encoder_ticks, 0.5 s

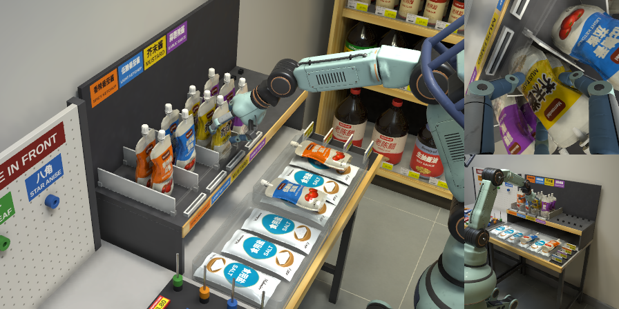R joints -5 10 90 -4 31 4, 627 49 267, 61 3 -79, 79 5 61, 56, tips 0 -36 147, 31 18 146, -31 18 147. Torso joints 118. Base. Camera 9 1290 1214, 34 -72 -60, -89 -46 4
1988,2156,3072,2000,2395,2093,56,0,-36,147,31,18,146,-31,18,147,118,0,0,2048

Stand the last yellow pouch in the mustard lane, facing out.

1987,2154,3063,1999,2408,2095,54,0,-36,147,29,18,146,-29,17,146,118,0,0,2048
